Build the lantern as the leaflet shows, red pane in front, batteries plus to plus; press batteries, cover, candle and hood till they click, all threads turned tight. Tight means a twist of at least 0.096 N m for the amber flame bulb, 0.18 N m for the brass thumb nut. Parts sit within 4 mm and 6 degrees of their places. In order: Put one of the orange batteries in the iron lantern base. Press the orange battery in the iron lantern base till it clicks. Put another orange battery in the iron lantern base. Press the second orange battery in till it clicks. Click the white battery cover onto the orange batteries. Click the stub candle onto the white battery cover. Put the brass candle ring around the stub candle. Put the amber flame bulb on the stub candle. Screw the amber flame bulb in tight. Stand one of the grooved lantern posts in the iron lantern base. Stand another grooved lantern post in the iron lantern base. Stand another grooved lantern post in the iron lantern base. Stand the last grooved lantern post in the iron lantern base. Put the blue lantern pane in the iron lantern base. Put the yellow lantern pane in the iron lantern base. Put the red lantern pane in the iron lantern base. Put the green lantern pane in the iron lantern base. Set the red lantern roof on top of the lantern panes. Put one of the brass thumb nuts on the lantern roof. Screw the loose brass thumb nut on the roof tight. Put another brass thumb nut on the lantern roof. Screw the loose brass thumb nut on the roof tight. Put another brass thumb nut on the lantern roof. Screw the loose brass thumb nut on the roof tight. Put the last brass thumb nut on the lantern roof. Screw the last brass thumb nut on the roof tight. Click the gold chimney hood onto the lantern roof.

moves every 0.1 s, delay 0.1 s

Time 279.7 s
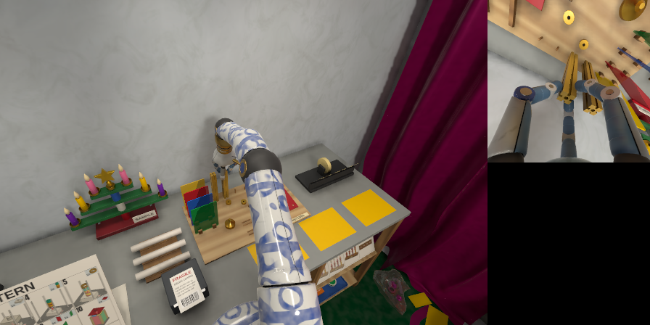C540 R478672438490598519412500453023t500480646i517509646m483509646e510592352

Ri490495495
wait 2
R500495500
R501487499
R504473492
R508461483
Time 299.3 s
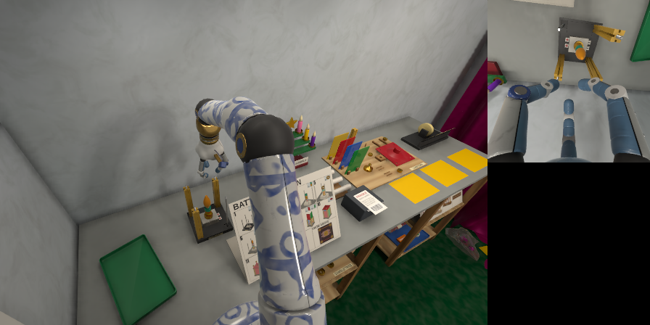C540 R473642411492599514400492499035t500474646i522513646m478513647e514558331

R521497507498518503500
R516501508499519503500
R513505509499518503500
R510508509499518503500
R508510510499518503500
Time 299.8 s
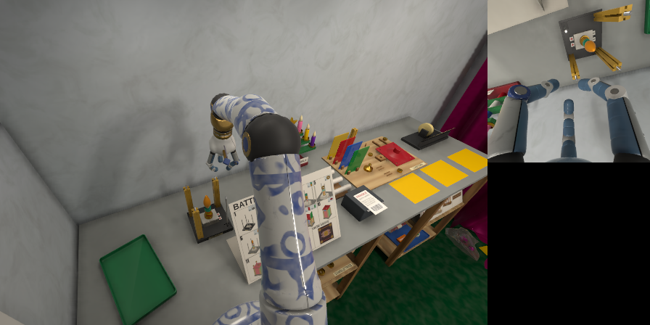C540 R482642416491599514408487536035t500474646i522513646m478513647e516559332

R506512511500518503500
R505514511500519503500
R505514511500519503500
R505514511500518503500
R504514511500518503500
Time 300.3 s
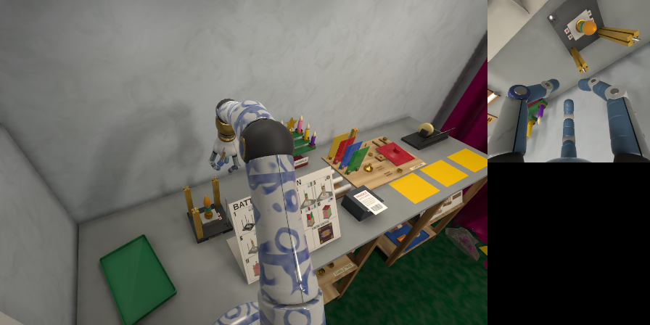C540 R484648421491598516424483563035t500474646i522513646m478513647e515563336

R504514511500518504500
R504514511500518504500
R505514511500518503500
R504511509500514502500
R503507506501510502500
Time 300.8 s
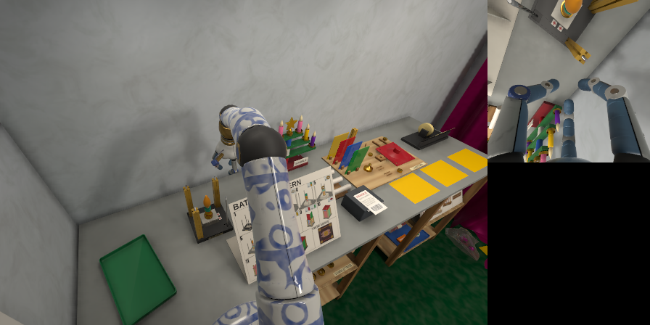C540 R485655428491598518450480584035t500474646i522513646m478513647e513569340

R502504502501505501500
hold
R501501500500500500500
hold
R502500499
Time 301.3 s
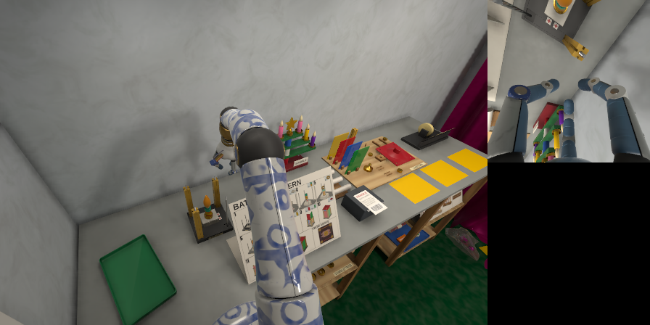C540 R485656429491598519455479587035t500474646i522513646m478513647e512571341

hold
B500498500
B500494500
B500489500
B500484500
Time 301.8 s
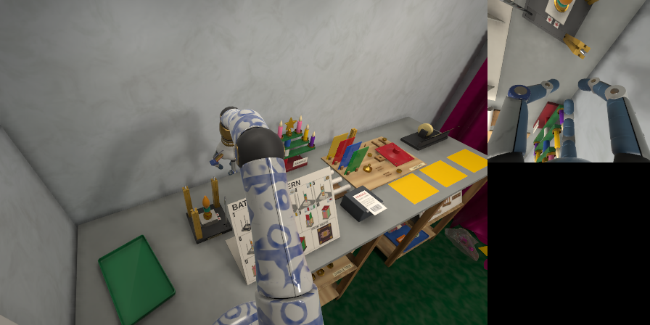C540 R485656429491598519455479587035t500474646i522513646m478513647e512570341

B500480500
B500474499
B500468499
B500466500
B500463501
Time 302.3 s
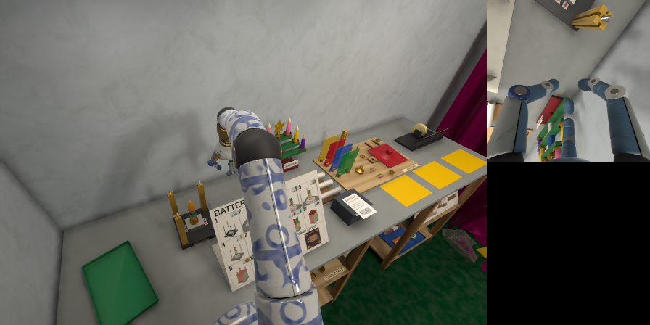C540 R481657429491598519455479587035t500474646i522513646m478513647e505572341

B500460501
B500456500
B499452500
B499449501
B500446500
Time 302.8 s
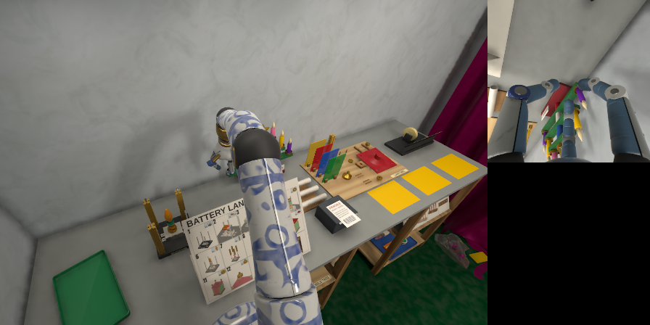C540 R481657429491598519455479587035t500474646i522513646m478513647e504572341

B500444500
B500441500
B500439500
B500437500
B499437500
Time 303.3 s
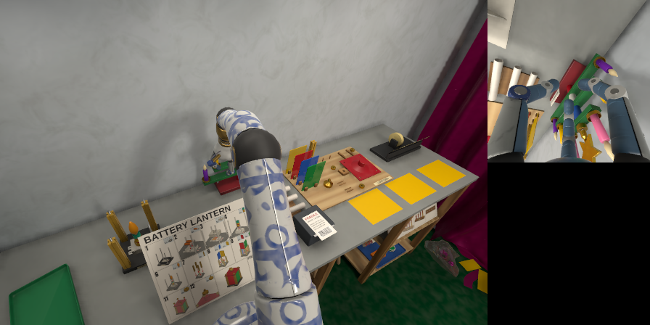C540 R481657429491598519455479587035t500474646i522513646m478513647e503572340

B499436501
B500435501
B500435500
B500435500
B500436500
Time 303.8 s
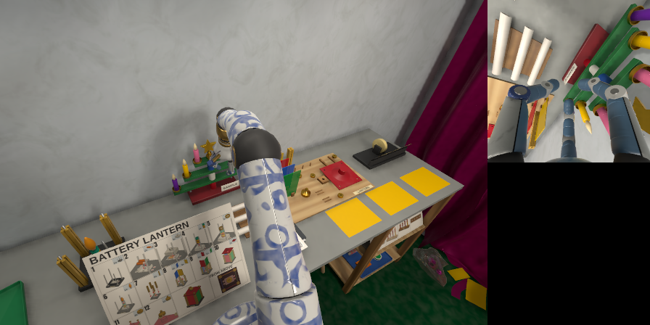C540 R481657429491598519455479587035t500474646i522513646m478513647e503572340

B500437500
B499438500
B499440500
B500442500
B500444500
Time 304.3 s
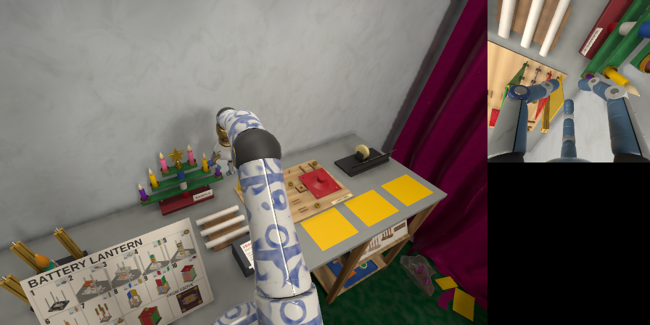C540 R481657429491598519455479587035t500474646i522513646m478513647e504572340

B500447501
B500451501
B500454500
B500457500
B500460500
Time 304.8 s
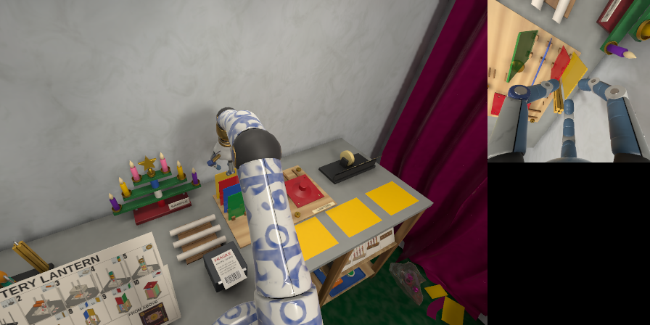C540 R481657429491598519455479587035t500474646i522513646m478513647e504572341

B500464500
B500469500
B500473500
B499477500
B499482500
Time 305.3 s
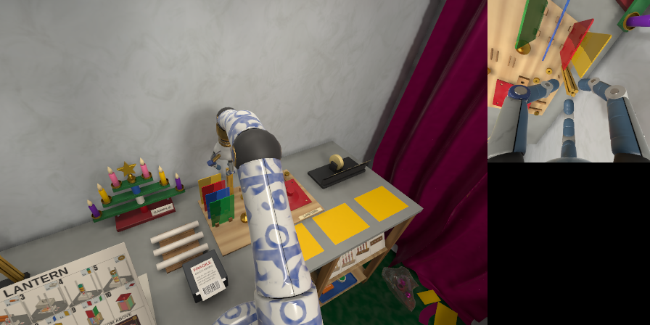C540 R481657429491598519455479587035t500474646i522513646m478513647e505572341

B500487500
B501492500
hold
hold
hold
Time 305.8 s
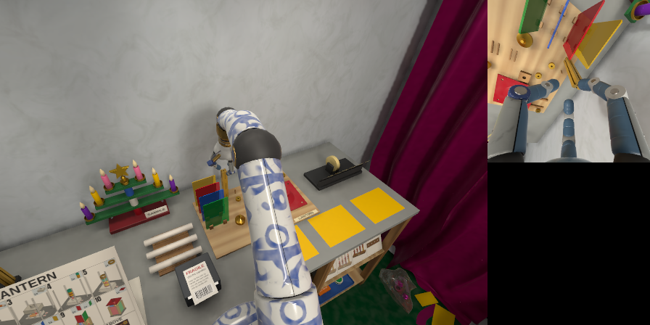C540 R481657429491598519455479587035t500474646i522513646m478513647e507572342

hold
R498501507
R494501515
R491502524
R490502527
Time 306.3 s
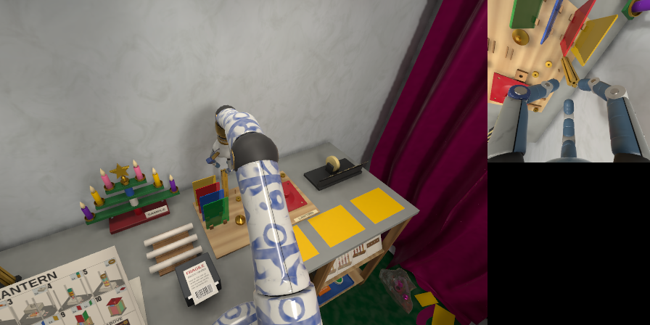C540 R480657433491598518455479587035t500474646i522513646m478513647e506576344

R493506518
R497510508
R499507502
R500503501
hold
